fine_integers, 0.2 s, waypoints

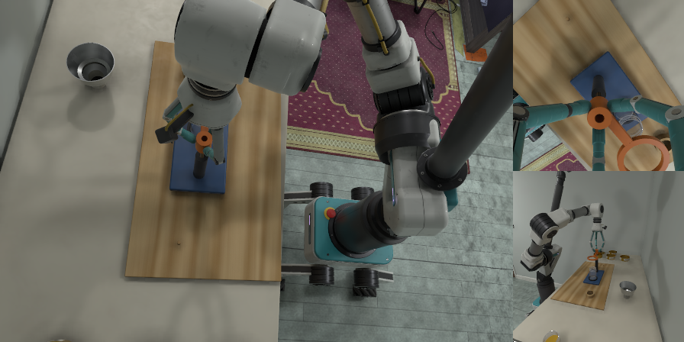R 573 4 214, -2 -3 -100, 41 -91 2, 22, tips 0 -16 199, 16 9 199, -15 9 199. Camera 587 262 817, -17 -33 -93, -98 -6 19
57350,430,21382,30489,6496,-332,2192,0,-1604,19903,1557,917,19881,-1542,924,19943

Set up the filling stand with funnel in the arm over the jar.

57332,366,20874,30489,6497,-331,714,0,-353,19500,-83,-51,19273,160,-277,19244
